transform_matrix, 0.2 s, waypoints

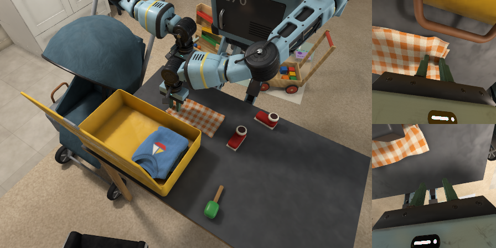R 269 -165 87, 0 0 -100, 1 -100 0, 42. L 410 -128 14, 1 0 -100, 0 -100 0, 26. Base. Camera 927 247 806, -48 -30 -82, -53 85 0
right matrix: 1.000 0.008 0.005 0.269 0.008 -1.000 -0.001 -0.165 0.005 0.002 -1.000 0.087; gripper: 0.042
left matrix: 1.000 -0.002 0.006 0.410 -0.002 -1.000 -0.003 -0.128 0.006 0.003 -1.000 0.014; gripper: 0.026
base: 0.000 0.000 0.000

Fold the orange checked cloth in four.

right matrix: 1.000 0.008 0.005 0.269 0.008 -1.000 -0.002 -0.165 0.005 0.002 -1.000 0.087
left matrix: 1.000 -0.006 0.002 0.410 -0.006 -1.000 -0.002 -0.125 0.002 0.002 -1.000 0.011; gripper: 0.023
base: 0.000 0.001 0.000
